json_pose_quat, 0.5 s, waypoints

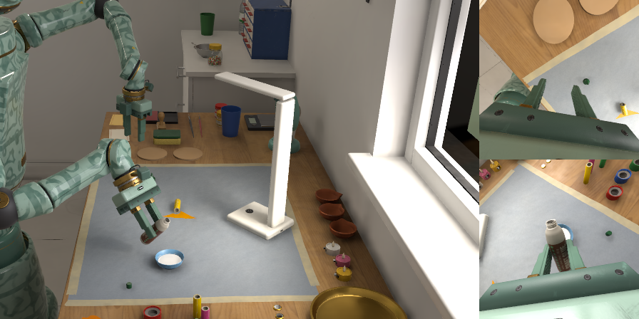R 541 -386 83, 48 -39 -78, -64 -77 0, 29. L 468 126 120, -1 1 -100, 71 -70 -1, 50. Camera 561 -1708 880, 12 90 -42, 99 -11 5
{"right": {"position": [0.541, -0.386, 0.083], "rotation": [0.109, 0.888, -0.319, 0.312], "gripper": 0.029}, "left": {"position": [0.468, 0.126, 0.120], "rotation": [0.005, -0.923, -0.386, 0.003], "gripper": 0.050}}

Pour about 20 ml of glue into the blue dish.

{"right": {"position": [0.555, -0.362, 0.091], "rotation": [0.111, 0.846, -0.240, 0.463], "gripper": 0.023}, "left": {"position": [0.468, 0.127, 0.120]}}
